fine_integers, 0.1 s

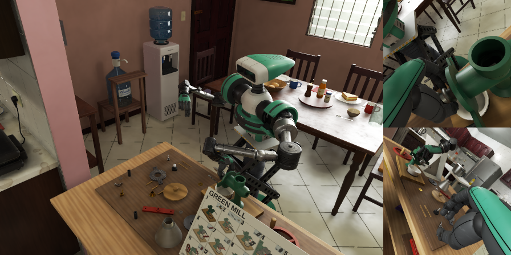R 355 -254 200, 17 46 -87, 29 82 49, 23, tips 15 28 124, 23 65 126, 6 66 125, -10 40 66, -22 39 59. L 386 279 145, 3 3 -100, 98 20 3, 29, tips 16 -25 124, 24 -69 125, 5 -69 125, -10 -43 56, -22 -42 51. Base. Camera 976 1117 1026, -37 -77 -52, -91 41 4
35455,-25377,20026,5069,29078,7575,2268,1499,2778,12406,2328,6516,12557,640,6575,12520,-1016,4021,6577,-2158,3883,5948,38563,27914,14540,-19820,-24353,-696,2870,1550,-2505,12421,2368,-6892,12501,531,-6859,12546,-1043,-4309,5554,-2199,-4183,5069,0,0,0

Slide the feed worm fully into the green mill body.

35452,-25396,20043,5073,29075,7578,2253,1486,2723,12395,2332,6533,12562,607,6550,12508,-1023,4067,6565,-2132,3880,5957,38531,28293,14605,-19800,-24335,-716,1370,1766,-5213,11514,2246,-5615,12138,498,-5378,12003,-1067,-4342,5534,-2141,-4136,5155,7,-10,-1
